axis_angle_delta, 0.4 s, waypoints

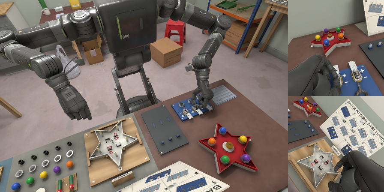R 397 -329 952, 0 0 -100, 94 34 0, 17, tips 15 24 124, 15 69 125, 7 43 74, -10 40 66, -21 39 60. L 465 172 814, 6 -41 -91, -99 -13 0, 0, tips 17 -37 108, 19 -53 108, 7 -44 68, -10 -41 61, -21 -40 55. Base. Camera 817 -205 1420, -65 20 -74, 37 93 -8

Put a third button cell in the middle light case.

right position: 0.0 0.0 0.0; thumb: 0.0 0.0 0.0; index: 0.0 0.0 0.0; middle: 0.0 0.0 0.0; ring: 0.0 0.0 0.0; little: 0.0 0.0 0.0
left position: -0.1 -0.4 -0.9; rotation: -0.84 -0.54 0.04 0.4; thumb: 0.1 -0.3 -0.1; index: 0.0 0.2 -0.1; middle: 0.0 0.0 0.0; ring: 0.0 0.0 0.0; little: 0.0 0.0 0.0
base: 0.0 0.0 0.0
